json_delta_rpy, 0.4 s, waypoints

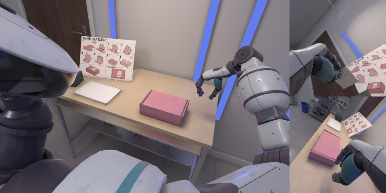R 832 -280 965, -1 0 -100, 19 98 0, 31, tips 22 32 154, 30 84 155, 6 84 155. L 683 586 997, 91 19 -36, -36 -7 -93, 0, tips 22 -50 153, 30 -66 154, 6 -67 154. Base. Camera 43 -249 1445, 76 30 -58, 39 -92 4

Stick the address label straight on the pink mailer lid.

{"right": {"position": {"x": 0.9, "y": -0.5, "z": -1.0}, "thumb": {"thumb_x": 0.1, "thumb_y": 0.2, "thumb_z": 0.0}, "index": {"index_x": 0.0, "index_y": 0.0, "index_z": 0.5}, "middle": {"middle_x": 0.0, "middle_y": -0.1, "middle_z": 0.0}}, "left": {"position": {"x": 21.1, "y": -107.5, "z": 1.9}, "rotation": {"roll": 0.0, "pitch": 0.0, "yaw": -2.4}, "thumb": {"thumb_x": 0.9, "thumb_y": -6.9, "thumb_z": -2.1}, "index": {"index_x": -0.3, "index_y": 5.7, "index_z": -2.1}, "middle": {"middle_x": 0.2, "middle_y": 1.6, "middle_z": -0.9}}, "base": {"forward": 0.0, "left": 0.1, "turn_left": 0.0}}
